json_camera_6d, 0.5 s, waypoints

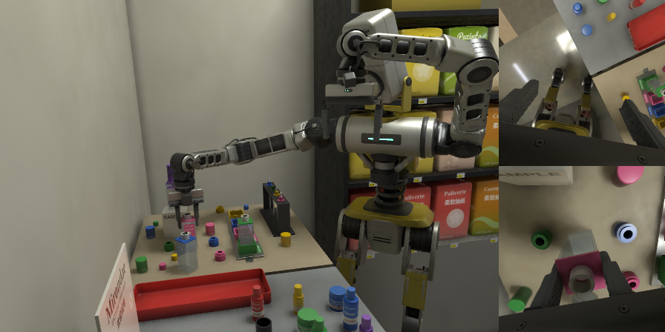R -204 191 1248, 5 97 25, 96 -11 26, 45. L 244 -75 900, 5 97 24, -86 -8 51, 110. Base. Camera 1395, -5 -97 -24
{"right": {"position": [-0.204, 0.191, 1.248], "rotation": [-0.278, -0.225, 0.934, 0.959, -0.113, 0.258], "gripper": 0.045}, "left": {"position": [0.244, -0.075, 0.900], "rotation": [-0.511, 0.235, -0.827, -0.858, -0.084, 0.507], "gripper": 0.110}, "base": [0.000, 0.000, 0.000]}

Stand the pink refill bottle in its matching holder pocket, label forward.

{"right": {"position": [-0.146, 0.147, 1.247], "rotation": [-0.713, -0.139, 0.687, 0.700, -0.206, 0.684], "gripper": 0.041}, "left": {"position": [0.244, -0.075, 0.899], "rotation": [-0.511, 0.235, -0.827, -0.858, -0.085, 0.507], "gripper": 0.110}, "base": [0.000, 0.000, 0.000]}
